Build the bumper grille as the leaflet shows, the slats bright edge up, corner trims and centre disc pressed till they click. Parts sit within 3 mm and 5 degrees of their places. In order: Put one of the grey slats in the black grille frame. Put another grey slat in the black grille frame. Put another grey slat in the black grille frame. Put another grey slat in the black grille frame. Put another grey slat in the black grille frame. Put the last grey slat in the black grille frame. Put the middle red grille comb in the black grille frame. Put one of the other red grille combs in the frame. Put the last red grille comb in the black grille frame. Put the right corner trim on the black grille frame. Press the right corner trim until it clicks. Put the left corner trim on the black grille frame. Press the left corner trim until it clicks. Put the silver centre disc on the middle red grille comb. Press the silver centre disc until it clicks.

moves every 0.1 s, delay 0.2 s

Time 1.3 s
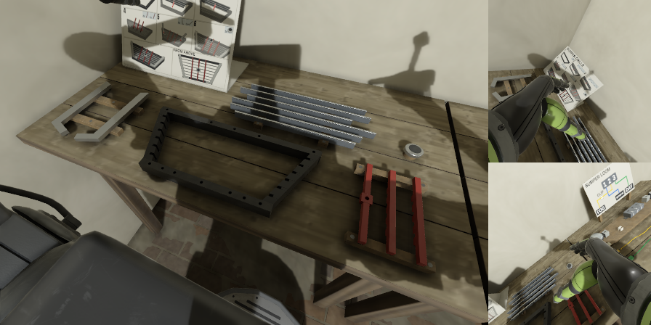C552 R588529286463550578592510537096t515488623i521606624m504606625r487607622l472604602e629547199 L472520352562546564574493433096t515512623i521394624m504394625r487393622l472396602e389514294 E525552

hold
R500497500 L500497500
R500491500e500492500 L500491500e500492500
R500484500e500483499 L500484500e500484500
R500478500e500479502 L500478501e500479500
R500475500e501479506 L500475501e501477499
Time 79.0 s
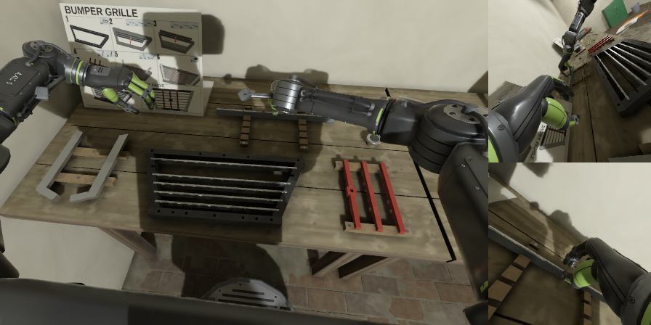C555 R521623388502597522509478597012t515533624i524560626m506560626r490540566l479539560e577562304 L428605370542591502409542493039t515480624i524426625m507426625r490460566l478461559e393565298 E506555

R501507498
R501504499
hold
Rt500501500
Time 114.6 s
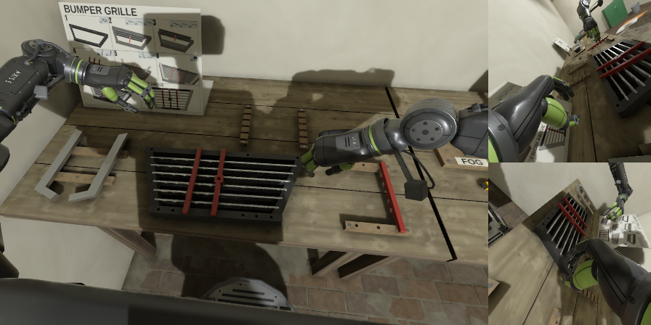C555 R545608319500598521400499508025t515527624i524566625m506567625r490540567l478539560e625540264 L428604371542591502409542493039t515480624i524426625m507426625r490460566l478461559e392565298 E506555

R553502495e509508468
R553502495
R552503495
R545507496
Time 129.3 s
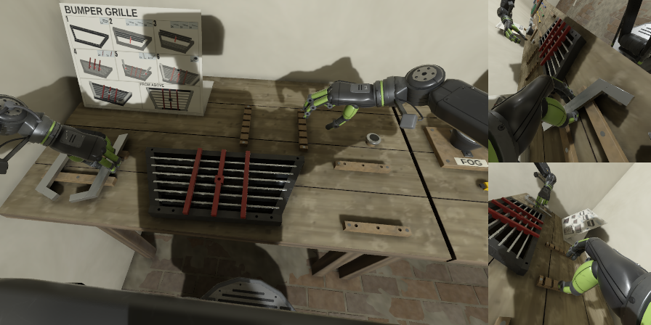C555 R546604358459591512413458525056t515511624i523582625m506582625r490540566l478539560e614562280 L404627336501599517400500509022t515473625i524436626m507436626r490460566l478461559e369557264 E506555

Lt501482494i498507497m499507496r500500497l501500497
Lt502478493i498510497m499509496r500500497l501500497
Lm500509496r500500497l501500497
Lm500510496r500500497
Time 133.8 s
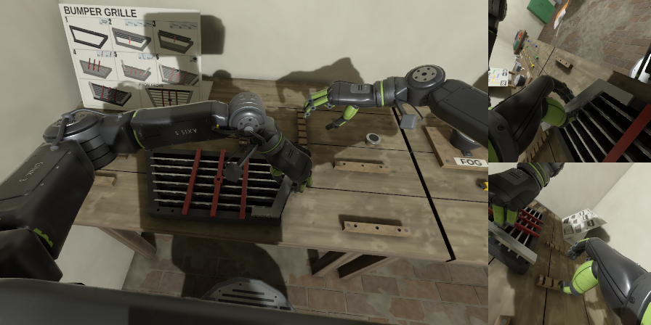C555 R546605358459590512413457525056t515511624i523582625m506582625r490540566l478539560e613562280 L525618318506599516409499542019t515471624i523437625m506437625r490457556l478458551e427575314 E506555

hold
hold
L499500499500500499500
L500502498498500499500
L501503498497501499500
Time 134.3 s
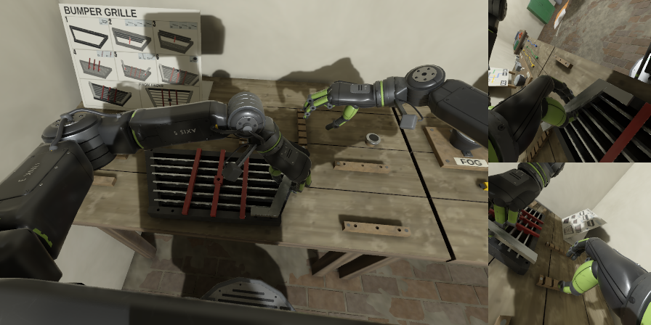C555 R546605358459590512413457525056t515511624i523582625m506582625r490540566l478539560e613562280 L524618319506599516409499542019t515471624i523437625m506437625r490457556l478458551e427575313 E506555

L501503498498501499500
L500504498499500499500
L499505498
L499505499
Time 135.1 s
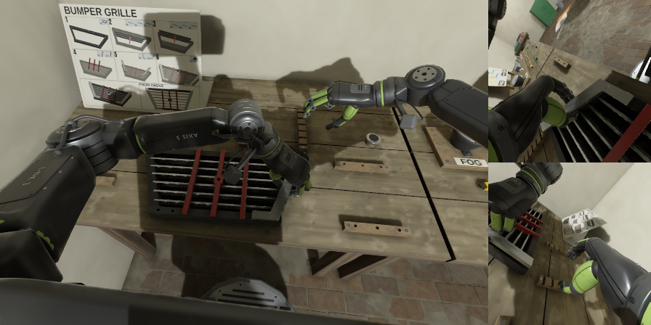C555 R546605358459590512413457525056t515511624i523582625m506582625r490540566l478539560e613562280 L525622318508599513410502543019t515471624i523437625m506437625r490457556l478458551e427578312 E506555

L499499499
L499500499t500485496i499508498m500507498
Lt500495499i500503499m500502499
Lt500501500i500499500m500499500
Lt500503500i500497500m500497500
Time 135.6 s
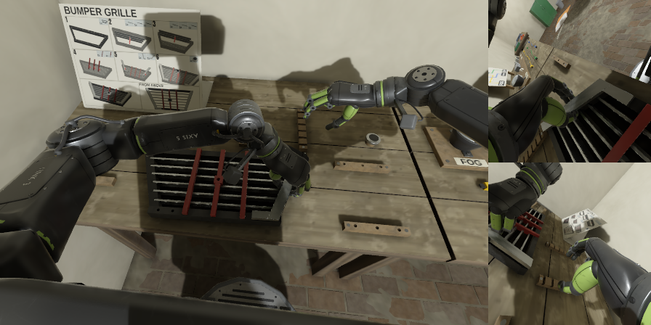C555 R546605358459590512413457525056t515511624i523582625m506582625r490540566l478539560e613562280 L525622318508599513410502543019t515471624i523437625m506436625r490457556l478458551e427578312 E506555

Lt500505500i500495500m500495500
Lt500505500i500494500m500495500r500501504l501502504
Lt500503500i500496500l500501503
Lr500502506l501502506
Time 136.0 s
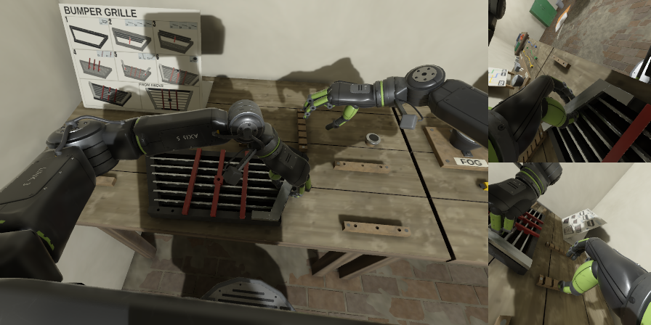C555 R546605358459590512413457525056t515511624i523582625m506582625r490540566l478539560e613562280 L525622318508599513410502543026t515474624i523433625m507433625r490457556l478458551e427578312 E506555

Lr500501503l500501503
L499495499
L499490499r500500502l500500502
L499489500500500501500
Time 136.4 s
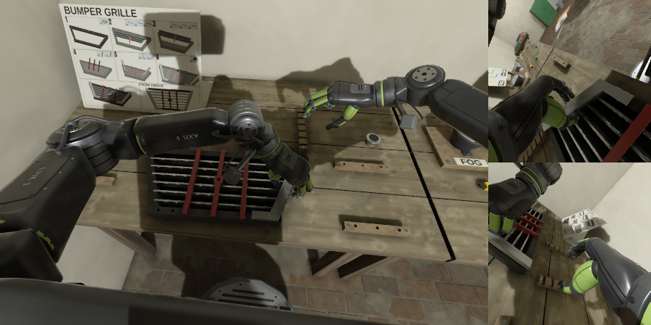C555 R546605358459590512413457525056t515511624i523582625m506582625r490540566l478539560e613562280 L525622318508599513410502543033t515477624i523429625m507430625r490459562l478461556e427578312 E506555

L499491500499500502500r500500502
L499495500498500502500r500500502l501500502
L499498500497500502500r500500502
L500499500497499502500
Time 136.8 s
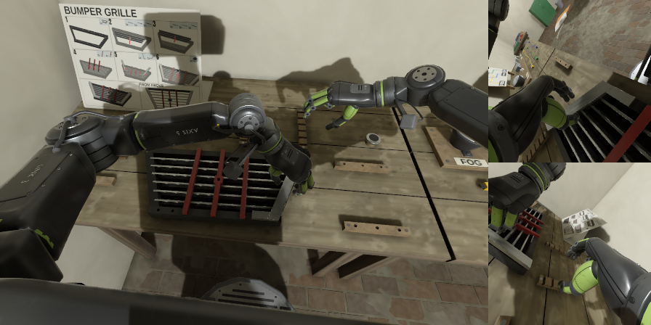C555 R546605358459590512413457525056t515511624i523582625m506582625r490540566l478539560e613562280 L525619318507599512410501543033t515477624i523429625m507430625r490459564l478461558e428576313 E506555

L500499500498499502500
L499499500499500502500
hold
hold
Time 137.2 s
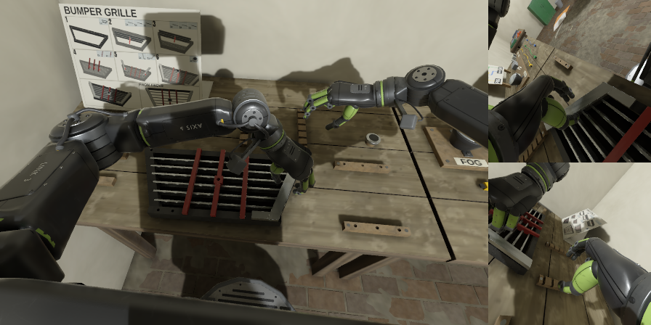C555 R546605358459590512413457525056t515511624i523582625m506582625r490540566l478539560e613562280 L525618318503600508409500542033t515477624i523429625m507430625r490459566l479461560e429575314 E506555

Lt500495500i500505500m500505500
hold
Lt500495500i500505500m500505500
Lt500495500i500505500m500505500
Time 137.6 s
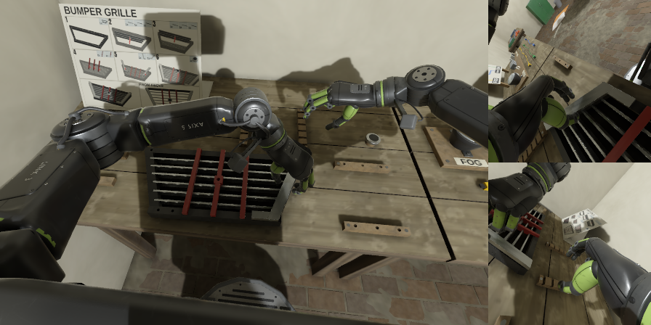C555 R546605358459590512413457525056t515511624i523582625m506582625r490540566l478539560e613562280 L525618318502600508409499542026t515474624i523433626m507433625r490459566l479461560e430575314 E506555

Lt500496500i500505500m500505500
Lt500496500i500506500m500505500
Lt500495500i500506500m500505500
Lt500495500i500505500m500505500
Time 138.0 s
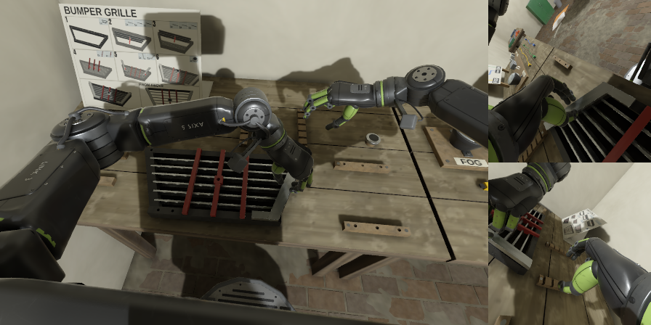C555 R546605358459590512413457525056t515511624i523582625m506582625r490540566l478539560e613562280 L525618318502600508409499542016t515469624i523438626m507439625r490459566l479461560e430575314 E506555

Lt500495500
Lt500497499i500503499m500502499
Lt501492497i499505498m499505498r500500499l500500498
Lt500499500i501500500m499500500r500500501l500501500
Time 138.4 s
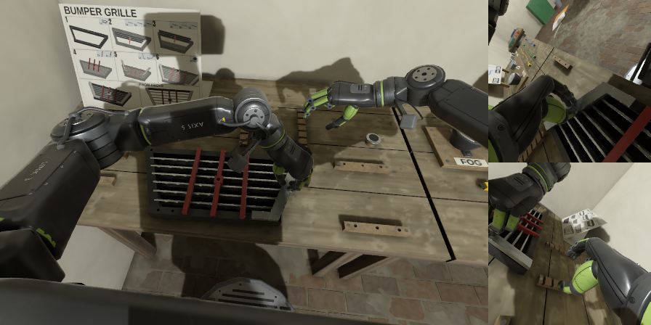C555 R546605358459590512413457525056t515511624i523582625m506582625r490540566l478539560e613562280 L525618318502600508409499542005t515463625i523444626m507444625r490459566l479461560e430575314 E506555

Li500498501m500499501
Ll500500501
Li500499500
hold
L499503499
L498506499
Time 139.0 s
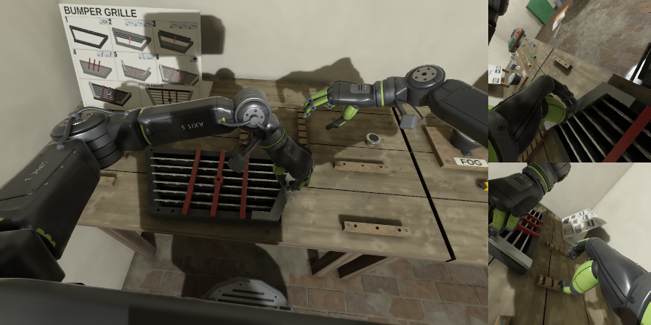C555 R546605358459590512413457525056t515511624i523582625m506582625r490540566l478539560e613562280 L525618318502600508409499542003t515462624i524444625m506445625r490459566l478461560e430575314 E506555

L498508499
L497510499499500501500
L496514500
L496517500
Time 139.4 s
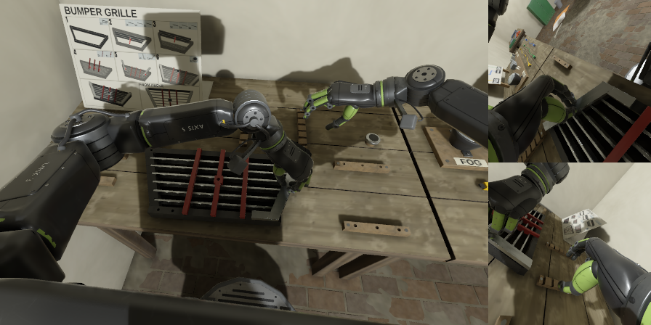C555 R546605358459590512413457525056t515511624i523582625m506582625r490540566l478539560e613562280 L525620319503600508409500542003t515463625i523446625m506445625r490459566l478461560e430576314 E506555

Li501497502
Lt501497499
Lt501495499i501495503m500498501
L494516501501501502500i501493503
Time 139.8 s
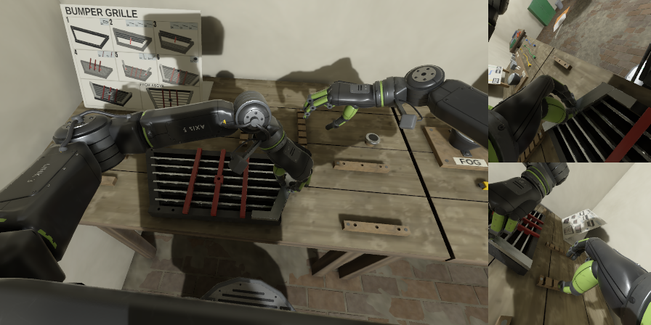C555 R546605359459590512413457525056t515511624i523582625m506582625r490540566l478539560e613562281 L526620319504600506409501542004t514466625i523448624m506446625r490459566l478461560e430577315 E506555

Lt501493499i501492503
Lt501493498i502491503m500498500
L495514501t501498498i502485503m500492500
L495506501t501512498i501475502m500479500
L495496500t501516498i500473501m500483500
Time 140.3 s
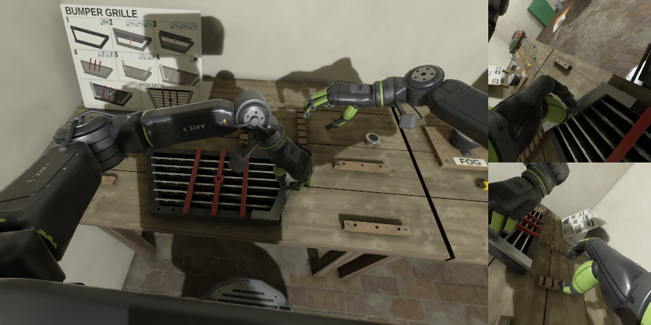C555 R546605359459590512413457525056t515511624i523582625m506582625r490540566l478539560e613562281 L526620319504600506410501543004t515465625i523448624m506444625r490459566l478461560e430577315 E506555

L498482499t500514500i501468500
L499470498i500486499m500498500
L496466498i500503500m500501500
L489470500500499500500t500500501i500510501
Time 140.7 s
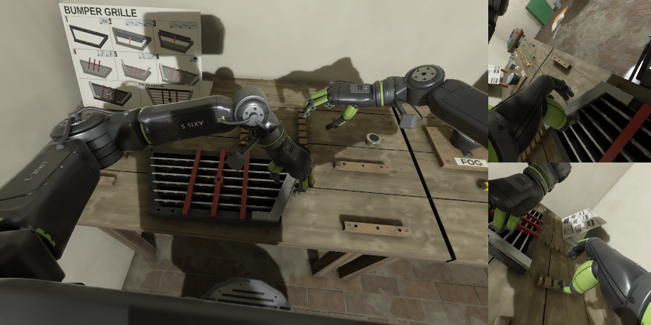C555 R546605358459590511413457525056t515511624i523582625m506582625r490540566l478539560e613562280 L524617319502600507410499543040t516478623i524421625m506426625r490459566l478461560e430574314 E506555

L473481503500498501500i500509501
L458493506501497501500
L449499507501497501500i500502500
L445501507501497501500
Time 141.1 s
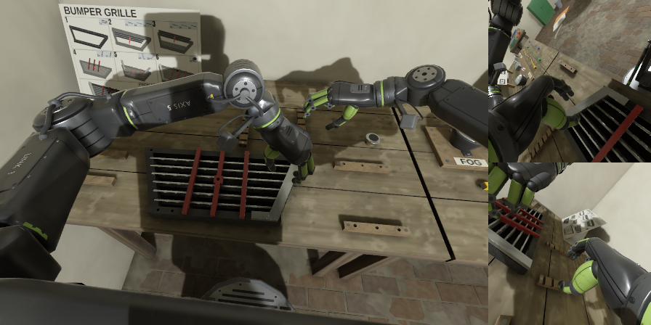C555 R546605358459590512413457525056t515511624i523582625m506582625r490540566l478539560e613562280 L516605320501600508409498541039t515480624i524425626m506427625r490459566l478461560e420568314 E506555

L445502507501497501500
L445502507501497501500
L445502507501497502500
L445502508502496502500
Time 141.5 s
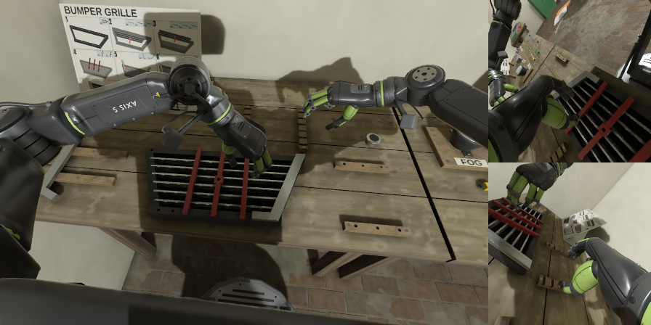C555 R546605358459590512413457525056t515511624i523582625m506582625r490540566l478539560e614562280 L496605323500600510407496537038t515480625i524427626m506427625r490459566l478461560e405568307 E506555

L446502507501496501500
L446502507501497501500
L446502508501497502500
L446502508501497502500
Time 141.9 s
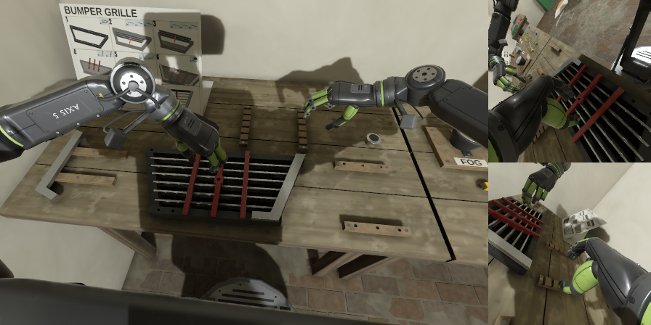C555 R546605358459590512413457525056t515511624i523582625m506582625r490540566l478539560e614562280 L471607327498599512405494532038t515480625i524427626m506427625r490459566l478461560e387565293 E506555

L446502507501497501500
L446501508502496501500
L446502508502496502500
L446502507501497502500
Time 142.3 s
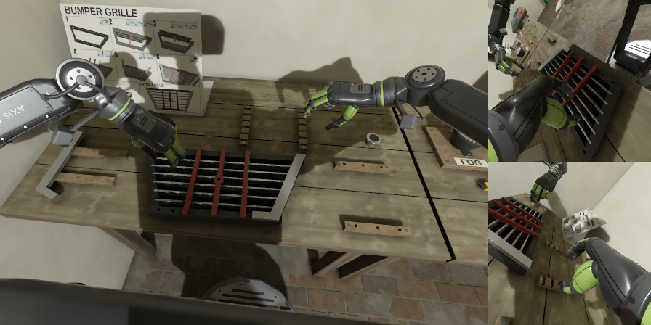C555 R546605358459590512413457525056t515511624i523582625m506582625r490540566l478539560e614562280 L447608330495599513404492527038t515480625i524427626m506427625r490459566l478461560e376560279 E506555

L446502507501497501500
L446502508501496501500
L446502508502496502500
L447501508502497502500
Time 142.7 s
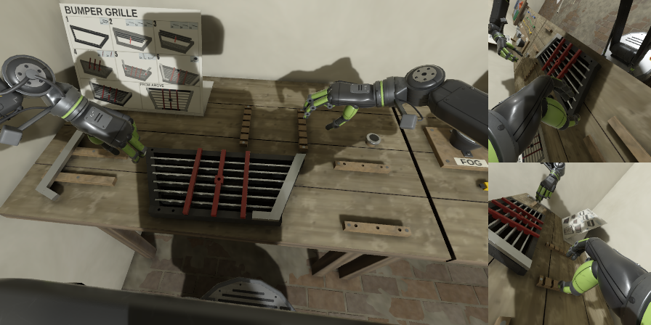C555 R546605358459591512413457525056t515511624i523582625m506582625r490540566l478539560e614562280 L420609335493599515403489521038t515480625i524427626m506427625r490459566l478461560e370555267 E506555

L447501507501497502500
L447501507501496502500
L446502508502496502500
L448503508502497502500
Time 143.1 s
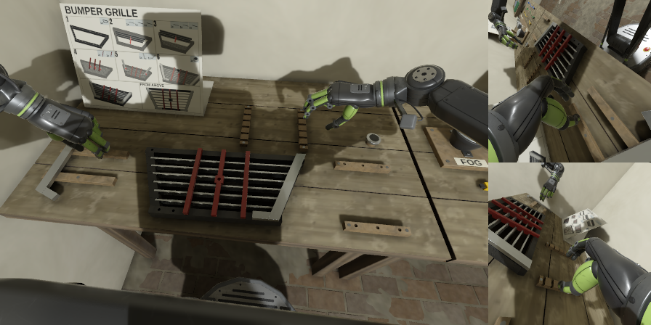C555 R546605358459591512413458525056t515511624i523582625m506582625r490540566l478539560e614562280 L398610338490598517402487516038t515480625i524427626m506427625r490459566l478461560e369554264 E506555

L454506506501497502500
L463510505501497501500e504503512
L478516503
L492517501
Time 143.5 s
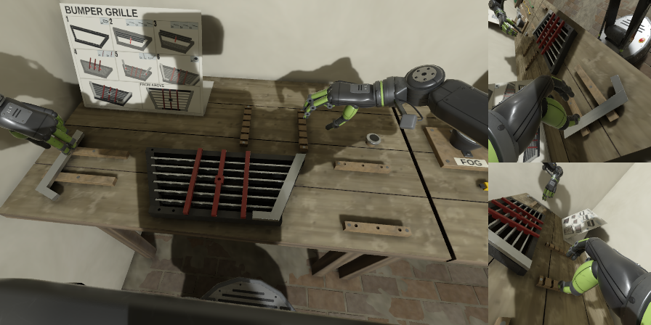C555 R546605358459591512413458525056t515511624i523582625m506582625r490540566l478539560e614562280 L373613341487598518402485510038t515480625i524427626m506427625r490459566l478461560e371555268 E506555

L499511499
hold
L501499499501500501500
hold
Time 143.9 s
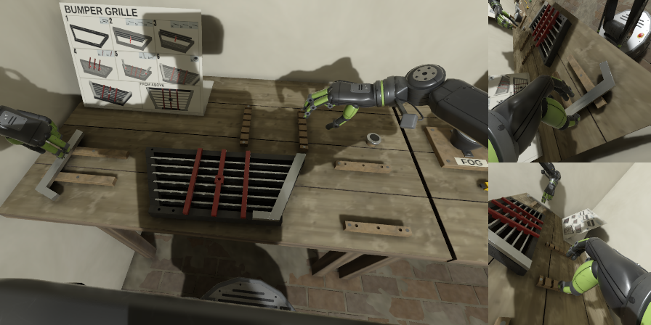C555 R546604358459591512413458525056t515511624i523582625m506582625r490540566l478539560e614562280 L369619342487597518402485509038t515480625i524427626m506427625r490459566l478461560e371556269 E506555

hold
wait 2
L503498499
L504498499
hold
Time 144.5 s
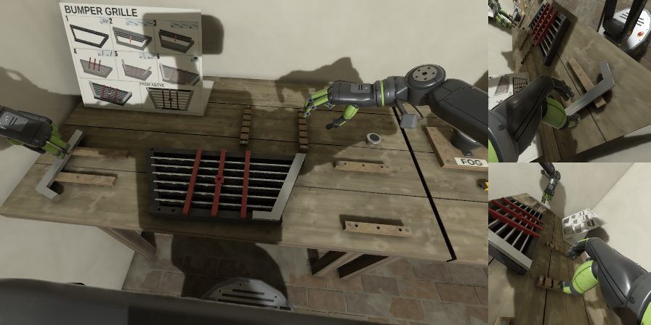C555 R546604358459591512413458525056t515511624i523582625m506582625r490540566l478539560e614562280 L369619342486597519402484509038t515480625i524427626m506427625r490459566l478461560e371556269 E506555

hold
L501504498
L501509498
L501512499
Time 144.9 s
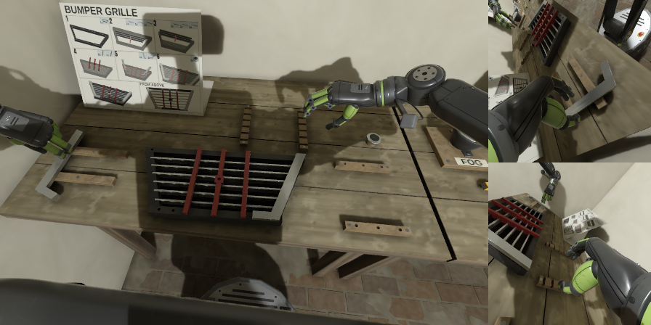C555 R546604358459591512413458525056t515511624i523582625m506582625r490540566l478539560e614562280 L369619342486597519402484509038t515480625i524427626m506427625r490459566l478461560e371556269 E506555

L501512499
L501510499
L501508499
L501504498
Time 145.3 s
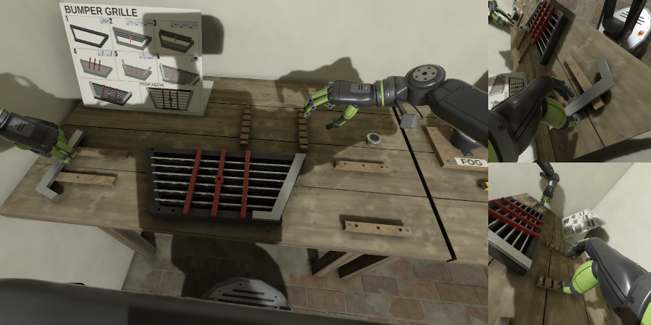C555 R546604358459591512413458525056t515511624i523582625m506582625r490540566l478539560e614562280 L370624342486597519402484509038t515480625i524427626m506427625r490459566l478461560e371558269 E506555

hold
hold
Lt500495500i500506500m500505500
hold
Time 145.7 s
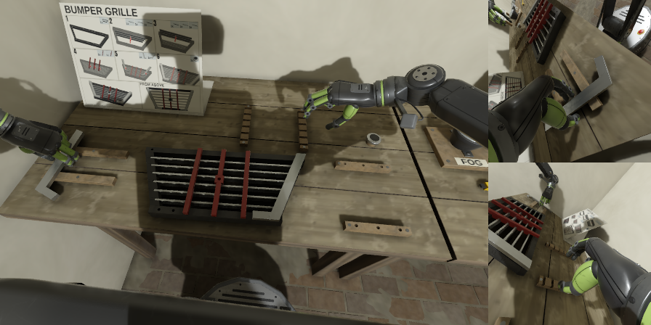C555 R546604358459591512413458525056t515511624i523582625m506582625r490540566l478539560e614562280 L370627342486597519402484509038t515480625i524427626m506427625r490459566l478461560e372559270 E506555

Lt500495500i500506500m500505500
Lt500495500i500506500m500505500
Lt500495500i500506500m500505500
Lt500495500i500506500m500505500
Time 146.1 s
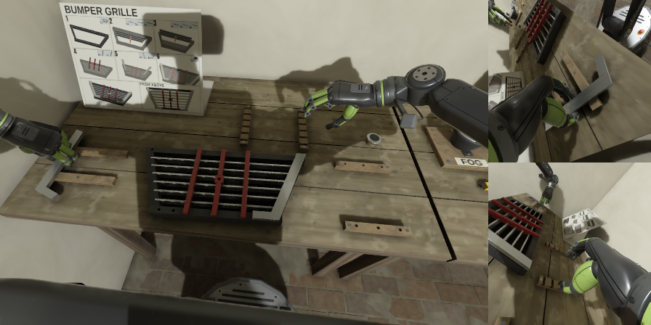C555 R546604358459591512413458525056t515511624i523582625m506582625r490540566l478539560e614562280 L370627342486597519402484509027t515475625i524433626m506432625r490459566l478461560e372559270 E506555

Lt500500499i500501499m500505500
Lt500495499i499504499m500501500
Lt501486496i499507498m500504498r500500498l501500498
Lt502478493i498511497m500507496r500500497
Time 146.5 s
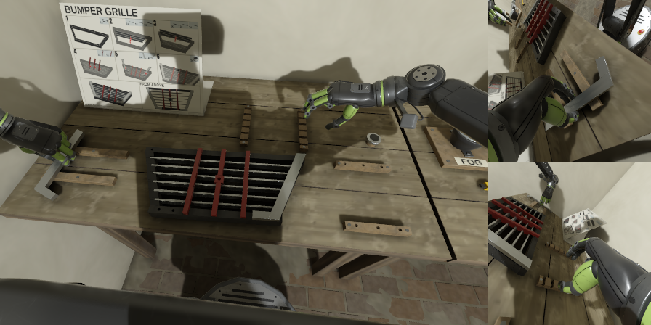C555 R546604358459591512413458525056t515511624i523582625m506582625r490540566l478539560e614562280 L370627342486597519402484509022t515474625i524436626m506437626r490459566l478461560e372558270 E506555

L501499499t502476492i498512496m500509495r500500497l501499497
Lr500500497
Lt502479493i498513496m499510496r500500497l501500498
Lr500500497l500500498
Lr500500497l500500498
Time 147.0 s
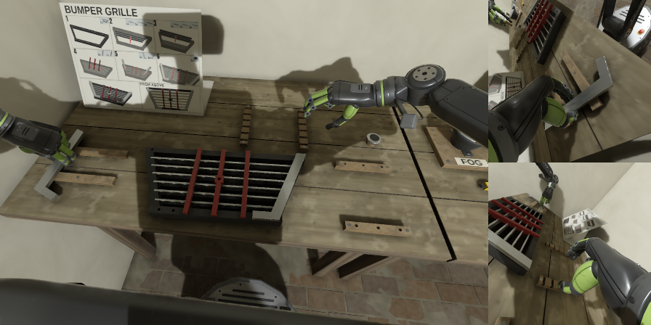C555 R546604358459591512413458525056t515511624i523582625m506582625r490540566l478539560e614562280 L369627342486597519402484509019t515471624i524437626m507437625r490459563l479460556e372559270 E506555

L501497499
L501490499t503478493r500499497l500499498
L500482499
L501474499
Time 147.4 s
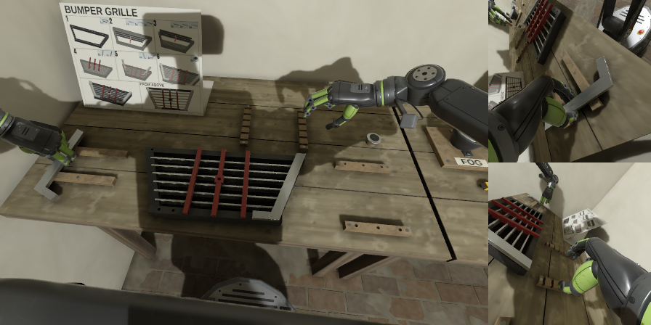C555 R546604358459591512413458525056t515511624i523582625m506582625r490540566l478539560e614562280 L370627342486597519402484509019t515471624i523437626m506437625r490459560l479460554e372558270 E506555

L503471498500499500500r500499498l500499498
L512474496499498500500
L523480494500496499500
L536489491500494498500
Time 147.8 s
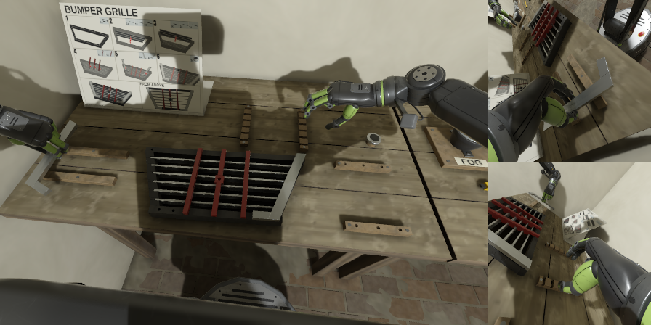C555 R546604358459591512413458525056t515511624i523582625m506582625r490540566l478539560e614562280 L370617342486597519402484509019t515471624i523437626m506437625r490458557l478459552e371556268 E506555

L546496488500493498500
L550498487500492498500
L550499487500492497500
L550499488500492497500
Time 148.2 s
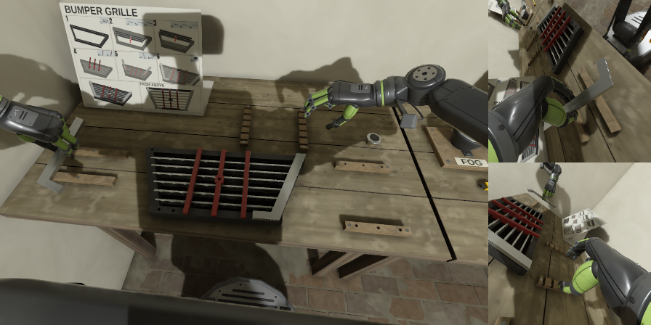C555 R546604358459591512413458525056t515511624i523582625m506582625r490540566l478539560e614562280 L384612339486597518401486501019t515471624i523437626m506437625r490458556l478458551e368552261 E506555

L550499488500492497500
L550499488500492497500
L550499487500492498500
L550499487501492498500
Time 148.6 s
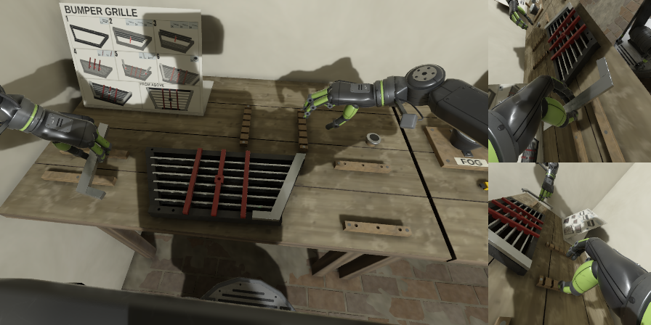C555 R546604359459591512413458525056t515511624i523582625m506582625r490540566l478539560e614562280 L409612333488598516401490487019t515471624i523437626m506437625r490458556l478458551e367549256 E506555

L549499488501492497500
L543503489500492497500
L534508492500494498500
L521513494500497499500
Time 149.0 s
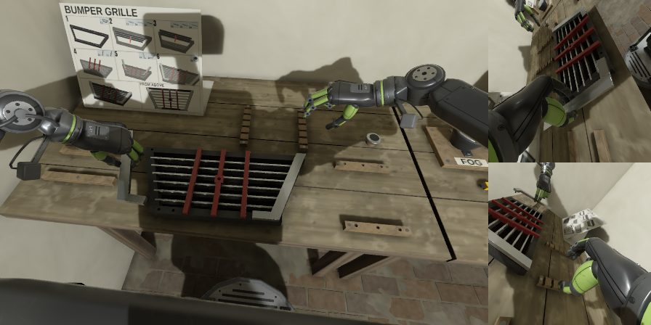C555 R546604359459591512413458525056t515511624i523582625m506582625r490540566l478539560e614562280 L428612329489598516403493476019t515471624i523437626m506437625r490458556l478458551e367551258 E506555

L509515497
L502510498500499500500
hold
hold
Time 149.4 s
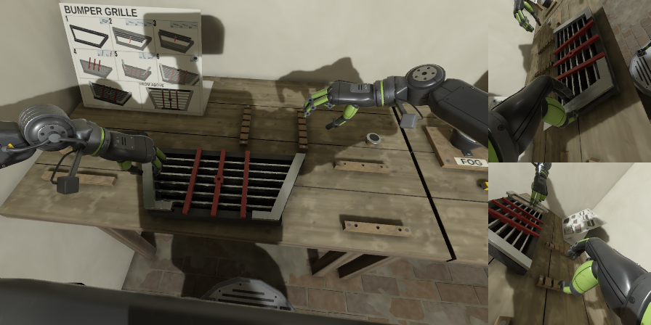C555 R546604359459591512413458525056t515511624i523582625m506582625r490540566l478539560e614562280 L438618327490598515404495471019t515471624i523437626m506437625r490458556l478458551e368554262 E506555

hold
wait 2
L500499500
hold
L500499499
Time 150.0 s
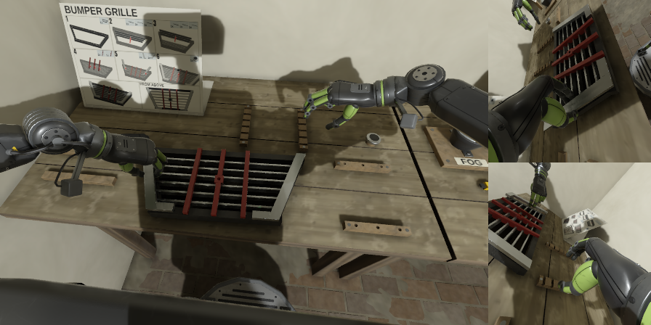C555 R546604359459591512413458525056t515511624i523582625m506582625r490540566l478539560e614562280 L438619327490598515405495470019t515471624i523437626m506437625r490458556l478458551e368555262 E506555

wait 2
L501500499
L502501500498499501500
L502502500497499501500
L501503500498500501500
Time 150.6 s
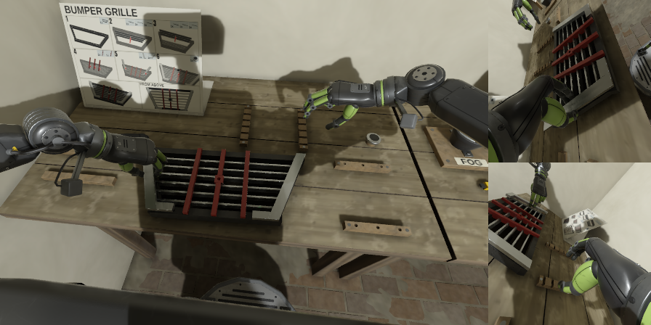C555 R546604358459591512413458525056t515511624i523582625m506582625r490540566l478539560e614562280 L438619327490598515405495470019t515471624i523437626m506437625r490458556l478458551e368555262 E506555

L501504499
L501505499
L500503499
hold
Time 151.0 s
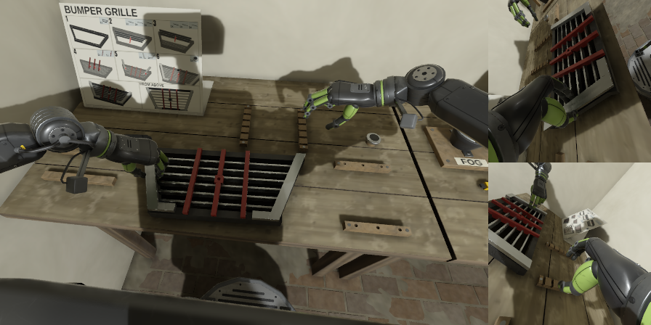C555 R546604358459591512413458525056t515511624i523582625m506582625r490540566l478539560e614562280 L439621327489599511405493470019t515471624i523437626m506437625r490458556l478458551e369556264 E506555

hold
L500500499499500500500
L500500499498500500500
L500499500498500500500
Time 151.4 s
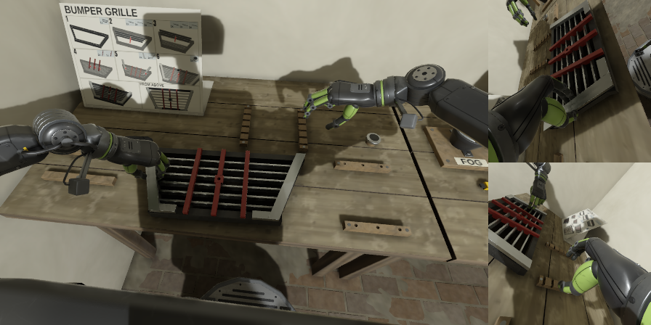C555 R546604359459591512413457525056t515511624i523582625m506582625r490540566l478539560e614562280 L439622327489599511405493470019t515471624i523437626m506437625r490458556l478458551e369557264 E506555

L500499500t502484496i499510497m500507497r500499500
L500499499499500499500t501495499i500503499m500503499
Lt500501500i500499500m500499500r500501500
Lt500503500i499497500m500497500r500501500
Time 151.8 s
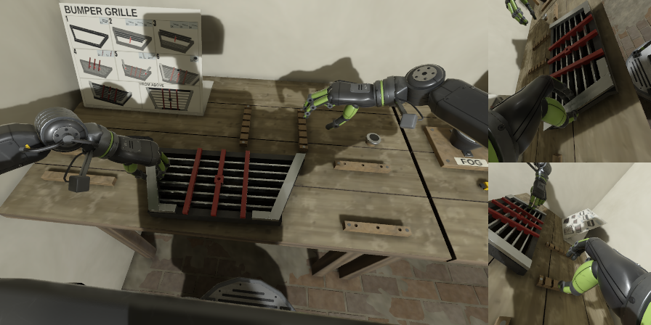C555 R546604359459591512413457525056t515511624i523582625m506582625r490540566l478539560e614562280 L439622327489599509405492470019t515471624i524437626m506437625r490458556l478458551e370557265 E506555

Lt500504500i499495500m500495500
Lt500506500i500493500m500494500r500500503l500501504
Lt500503500i501495500r500501504l500501503
L501499499t500501500m500498500r500501507l501502506
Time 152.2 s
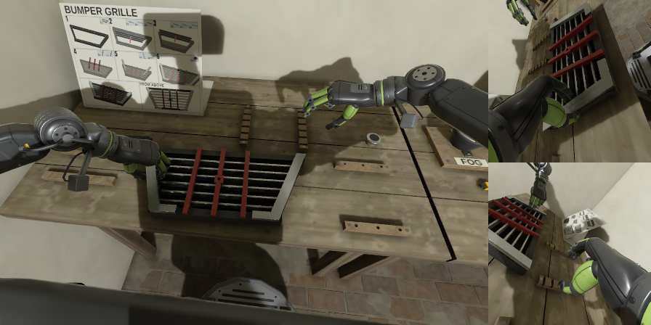C555 R546604358459591512413458525056t515511624i523582625m506582625r490540566l478539560e614562280 L439622327490599508405493470026t515474624i523434626m506434625r490458556l478458551e370557265 E506555

L501498499i500500499l500501503
L501494499r500501504l500500503
L500490499r500500502l500500502
L500490498500500499500r500500502l501501502
